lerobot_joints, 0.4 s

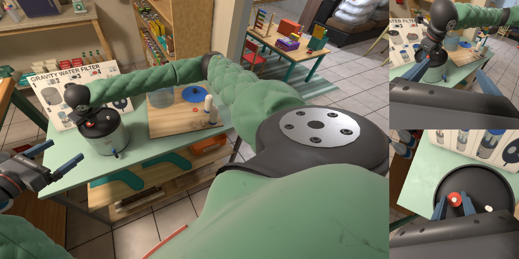R joints 70 38 -83 110 -130 76 59, 794 -72 176, 44 11 -89, 24 -97 0, 33. L joints 6 -4 -1 135 57 -91 139, 591 34 295, 38 -87 -29, -92 -38 -7, 110. Torso joints 779. Base. Camera 116 -57 733, 44 -45 -78, -71 -70 0
{"right_j1.pos": 69.5, "right_j2.pos": 38.4, "right_j3.pos": -82.6, "right_j4.pos": 109.5, "right_j5.pos": -130.0, "right_j6.pos": 75.7, "right_j7.pos": 59.3, "right_grip.pos": 30, "left_j1.pos": 5.5, "left_j2.pos": -4.1, "left_j3.pos": -1.2, "left_j4.pos": 135.4, "left_j5.pos": 57.3, "left_j6.pos": -90.8, "left_j7.pos": 139.5, "left_grip.pos": 100, "t1.pos": 779.4, "forward.pos": 0.0, "left.pos": 0.0, "turn_left.pos": 0.0}

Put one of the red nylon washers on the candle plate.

{"right_j1.pos": 69.2, "right_j2.pos": 38.4, "right_j3.pos": -82.7, "right_j4.pos": 109.3, "right_j5.pos": -130.2, "right_j6.pos": 75.4, "right_j7.pos": 59.3, "right_grip.pos": 40, "left_j1.pos": 5.5, "left_j2.pos": -4.1, "left_j3.pos": -1.2, "left_j4.pos": 135.4, "left_j5.pos": 57.3, "left_j6.pos": -90.8, "left_j7.pos": 139.5, "left_grip.pos": 100, "t1.pos": 779.4, "forward.pos": -0.1, "left.pos": -0.1, "turn_left.pos": 0.0}
